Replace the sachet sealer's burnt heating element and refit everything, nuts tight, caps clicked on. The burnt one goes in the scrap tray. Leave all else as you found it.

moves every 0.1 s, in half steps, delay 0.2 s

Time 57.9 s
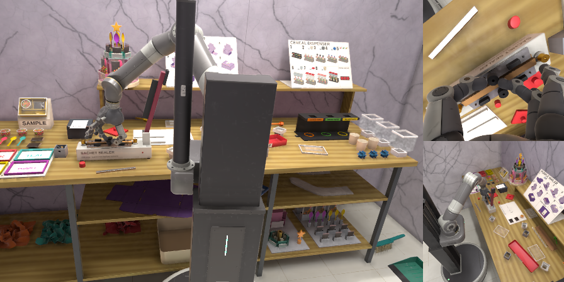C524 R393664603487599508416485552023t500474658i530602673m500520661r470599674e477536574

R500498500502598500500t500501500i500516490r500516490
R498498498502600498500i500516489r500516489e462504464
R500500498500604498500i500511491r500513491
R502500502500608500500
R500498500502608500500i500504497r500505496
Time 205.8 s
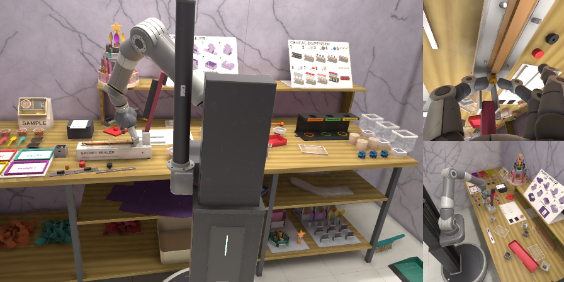C524 R420665615526594523473485595017t500478658i530604671m500518660r470608670e450540536

R500502504500602500500i500512491r500509493
R504500504500594500500r500505496
R504500502500556500500i500505496r500505496
R502500500498518500500i500503497r500505495
hold
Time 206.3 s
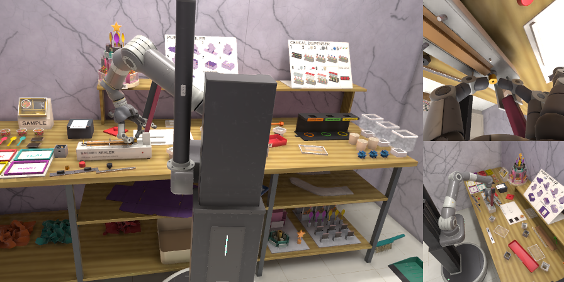C524 R421665615534594496554484582016t500479658i530622659m500519661r470620661e442553544

Ri500502499r500504496
Rt500505500m500495500
hold
R500498500500496500500t500505500m500494500
R500500500502492500500t500499500m500498500r500504496
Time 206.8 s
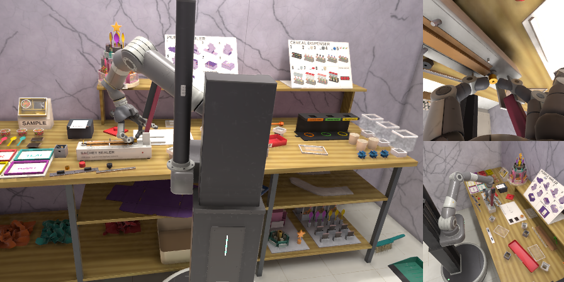C524 R421665615534594494555485582012t500481658i530625656m500516661r470620661e442554544

R502500500502484500500t500502497i500499501m500494496r500503497
R500500500500452500500i500497503r500501499
R498500498498418500500t500504498i500496504m500494497r500500499
R498500496500402500500t500505498i500495504m500494497r500499500
R498500496500400500500t500506498i500495504m500493497r500499500
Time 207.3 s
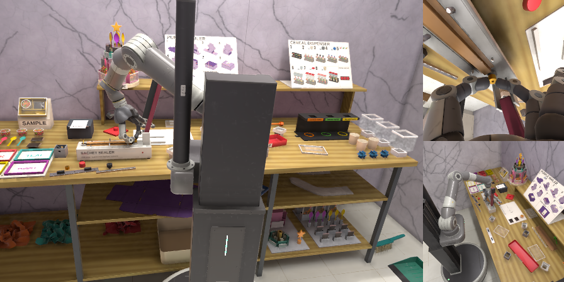C524 R421665615534594504530485594010t500481658i530623659m500514660r470619662e443551542

R500500496500400500500i500497503m500492496r500501499
R500498496500400500500t500506497i500499501m500491495r500502498
R500496496500402500500t500507497m500490495r500502498
R500494496500410500500t500507496i500498501m500489494r500502499
R498494496500444500500
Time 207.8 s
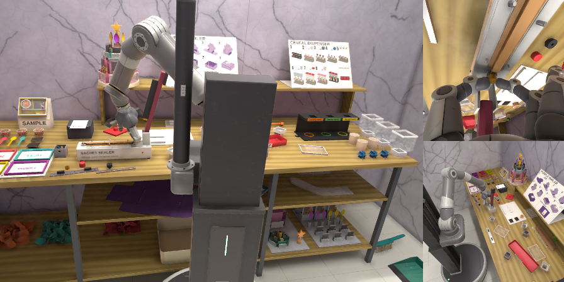C524 R420665615516594531439485577010t500481658i530616665m500514661r470611668e454536536

Rt500508495i500498502m500488493r500503498
Rt500509496i500494504m500487493r500501499
R500500500500502500500t500509495i500493505m500486492r500499500
R500500500
R500498500t500508496i500495503m500488493r500494504
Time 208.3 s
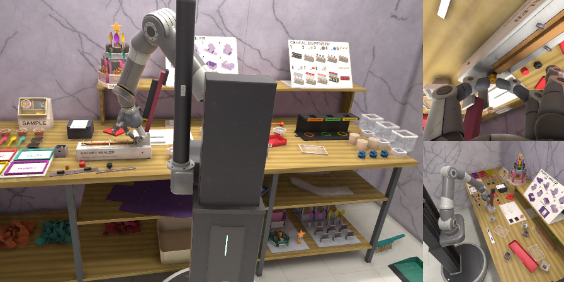C524 R420664614504594535416485551009t500481658i530610669m500514661r470611668e462529538

R500488500t500505497m500492496r500492505
R502474500r500492505
R502456500i500497501r500496502e520482486
R502442498498496500500i500497501r500497501e532474483
R508426485494480497500i500496502r500498501e557460490
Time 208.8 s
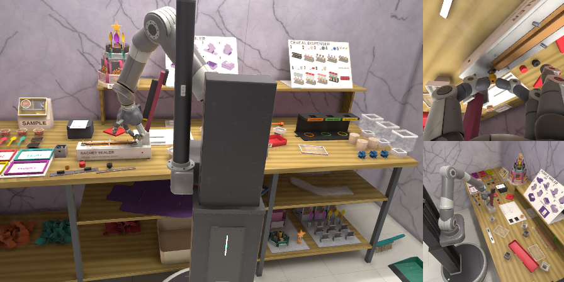C524 R420660614504594535416485552009t500481658i530604673m500514661r470603673e464527537

R515424471490462495500t500506497i500495502r500496502
R523466458487444493500m500490495
R528518449485432492500t500507496i500496501m500489494
R526552446486428496500t500508496i500498501m500487493r500498501
R526566446488428499500t500509495m500486492
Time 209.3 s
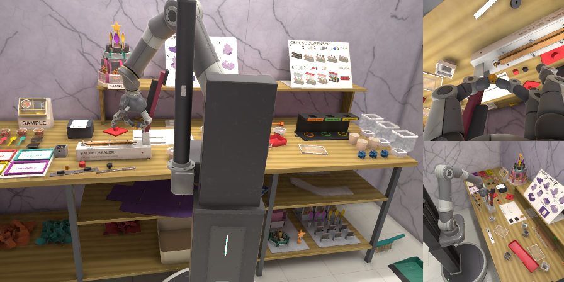C524 R424646606497596527402491520009t500481658i530596675m500514661r470598675e479517535

R526566450490430501500t500510495m500485491
R525564452490432503500
R523562454493436505500i500499500r500499500
R521558456495440508500t500510494
R521558458497444508500
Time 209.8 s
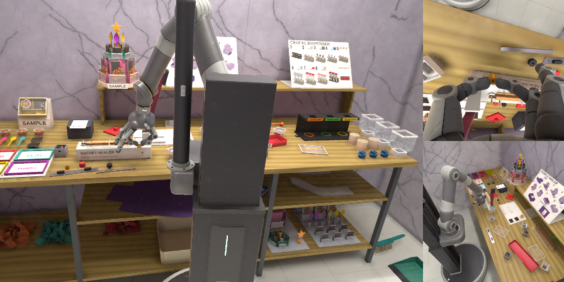C524 R430664592484598512411491455009t500482659i530595676m500514661r470597676e487516546

R520564464497450508500r500499500
R515566469497460508500
R508552483499478506500
R503534494
R502516498
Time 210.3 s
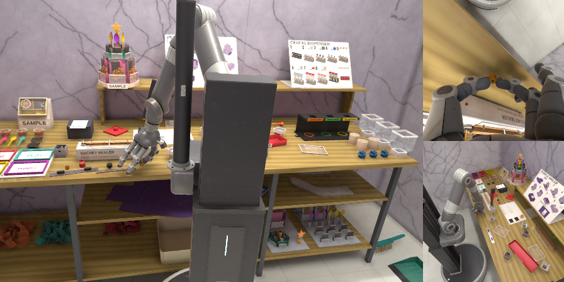C524 R435681582475597500441485420009t500482659i530594676m500514661r470595676e492523566

R502506500t500507496m500489494r500499500
Rt500505497m500492496
Rm500491495
Rt500506496m500490494r500501500
Rt500507496m500488493
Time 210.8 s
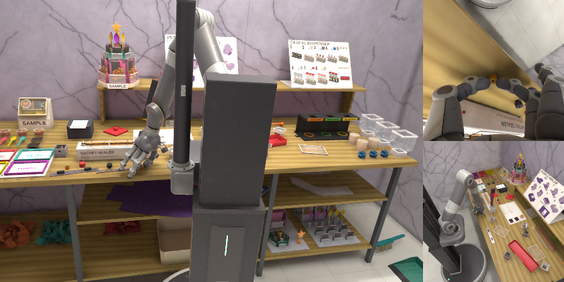C524 R435684582474597500442485420009t500482658i530594676m500514661r470593676e490526569

R500500500t500508496m500487493
Rt500505497m500491495r500499500
Rt500504498m500493496
Rt500501499m500498499r500501500
Rt500499500m500501500r500501500
Rt500497500m500503500
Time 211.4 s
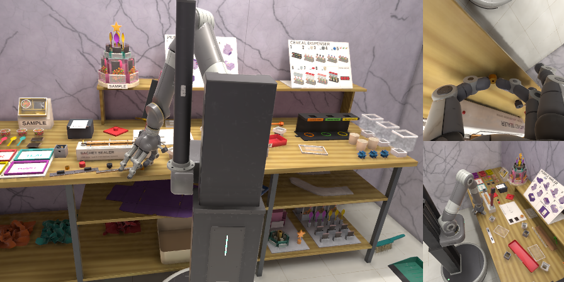C524 R435684582474597500442485420009t500482658i530594676m500514661r470594676e490526569

Rt500496500m500504500
Rt500495500i500511494m500507500r500511494
Ri500517491r500517491
Ri500522487m500503499r500517490
Ri500517489r500516489
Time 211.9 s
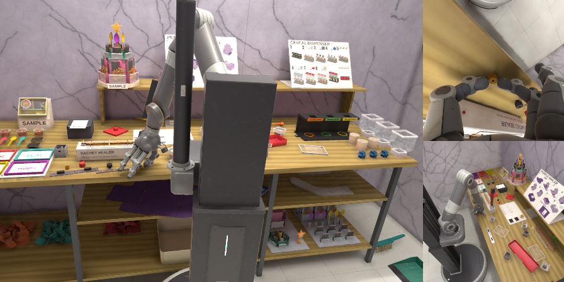C524 R435684582474597500442485420017t500478658i530596675m500519661r470597675e490526569

Ri500512491r500513490
R500498500i500508494r500510492
R500488500
R498474500498502500500
R492456503496512498500
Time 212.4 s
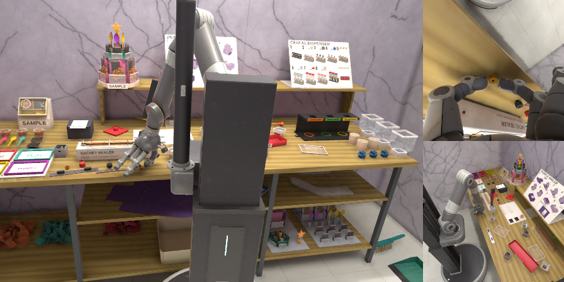C524 R435684582474597500442485420022t500476658i530622659m500522660r470622659e490526569

R481448510494526495500r500501499e501472452
R462454520489548495500e477482451
R447464526485566492500e458496459
R442470530485572492500e450502462
R444470532485574492500
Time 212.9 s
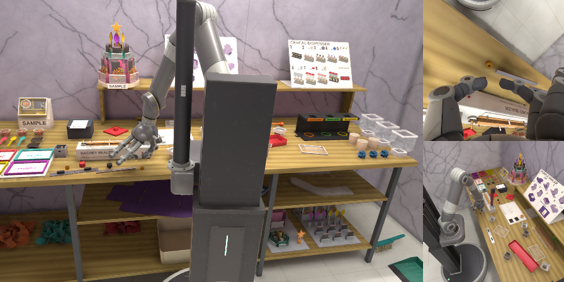C524 R431673584477597500426483435022t500476658i530624657m500522660r470624657e491520560

R444466532487576491500i500500499
R442468530489574491500
R441468528491574493500i500501499
R442468530491576493500
R444468530493576491500
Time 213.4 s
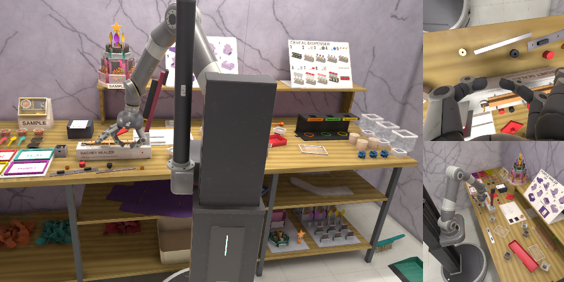C524 R415664593486599500401486504022t500476658i530623658m500522660r470624657e477523551

R444470530493576491500
R445470528495574493500
R444470530497574492500
R444474530499576492500
R447490528499570494500
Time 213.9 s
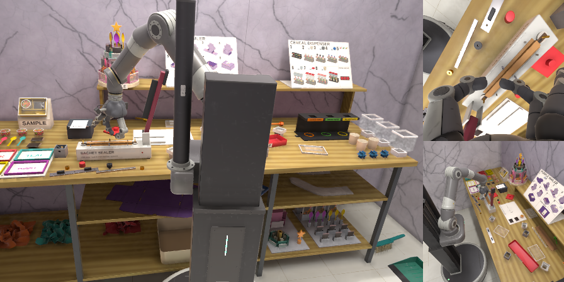C524 R397654602495600500435497576022t500476658i530625657m500522660r470624657e461532545

R462528520500550496500e450554499
R479560512500530498500
R491558505500514500500
R500536504
R502514500
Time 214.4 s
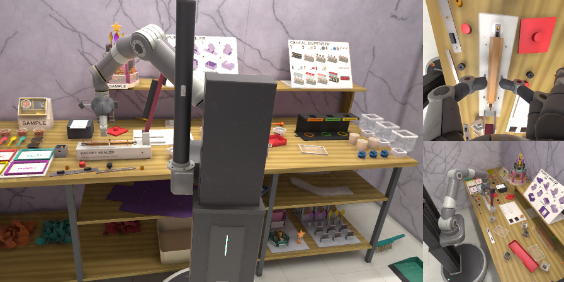C524 R387660607501600500479500598022t500476658i530625657m500522660r470624657e449546546

R502504498
hold
hold
hold
R502510502
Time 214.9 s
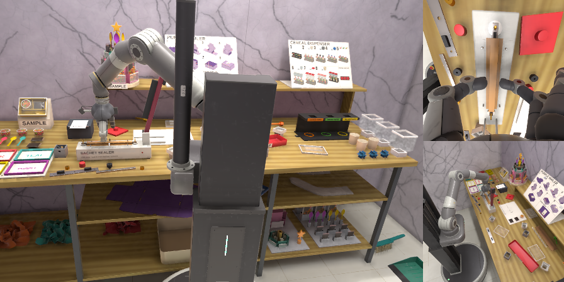C524 R387663608500600500479500598022t500476658i530625657m500522660r470624657e448546546

R502518502
R502522500
R500520500
R500512500
hold
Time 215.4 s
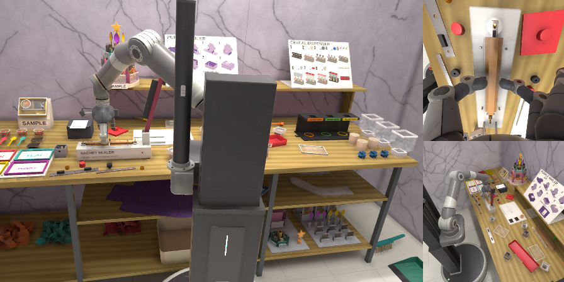C524 R387666608500600500479500598022t500476658i530625657m500522660r470624657e448548547

hold
hold
Rt500505500m500495500
R498498498
Rt500505500m500495500
Rt500504500m500495500
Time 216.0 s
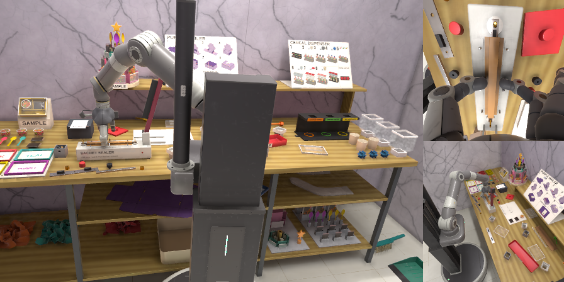C524 R387668608500600500479500598018t500478658i530625657m500519660r470624657e447548547

R502500500t500503500m500495500
Rt500504500m500495500
Rt500500499i500499501m500499499
Ri500496504m500498498r500496504
Ri500493506r500495505
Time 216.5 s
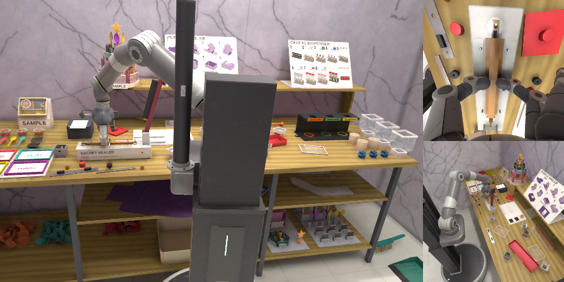C524 R387668608500600500479500598009t500482659i530625657m500514661r470624657e447548547

Rt500502499i500495504m500497499r500493506
Rr500497502
Ri500497502
Ri500496503r500498502
R500496500
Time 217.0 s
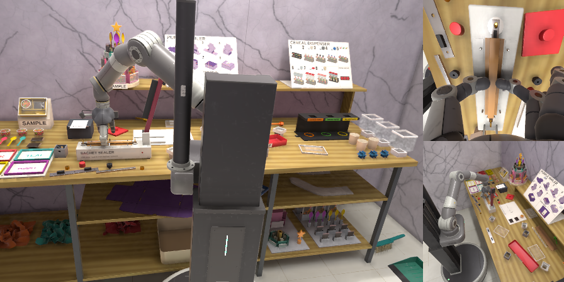C524 R387668608500600500479500598009t500481658i530619662m500514660r470618663e447548547

R500486500
R500474500r500501499
R500460500
R500440500500498500500
R502416498500496500500
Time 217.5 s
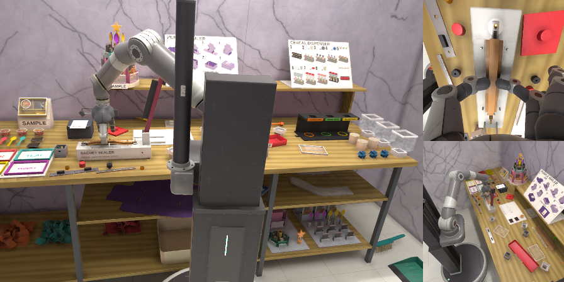C524 R387664608500600500479500598008t500482658i530615665m500513660r470616664e449546546

R517420496500480498500
R539454490500450498500
R554486488498430498500
R558498488498424500500e544462503
R558500486500422500500e542464503
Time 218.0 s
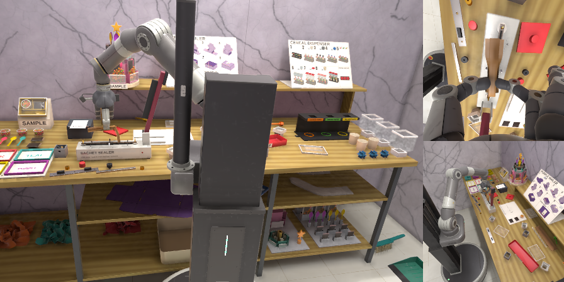C524 R391648606500600501460499592008t500482658i530615665m500513660r470616665e456536545

R558500484500422498500
R558500486500424498500
R558502488498424498500
R558502488498424498500
R558502488500424498500
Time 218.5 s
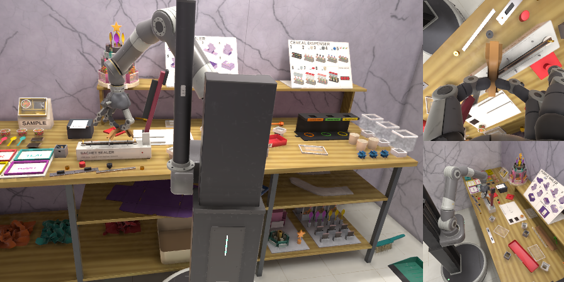C524 R409647602500600501405499532008t500482658i530615665m500513660r470615665e472524546

R558502486500424500500
R556500486500424500500
R556500486500424498500
R558502486498424498500
R558502488498424498500e537482494
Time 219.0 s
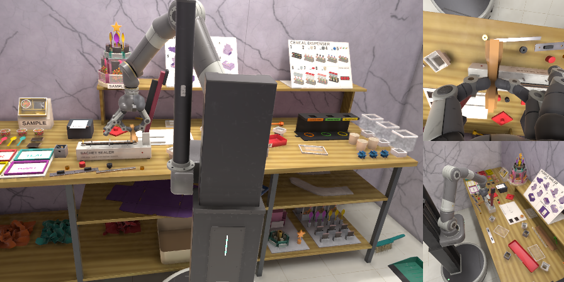C524 R423648599499600501406500466008t500482658i530615665m500513660r470615665e483518547

R558500488500424498500e535484490
R558502486500424498500e537484490
R558506486500424500500
R554528488500428500500
R549562489500434498500
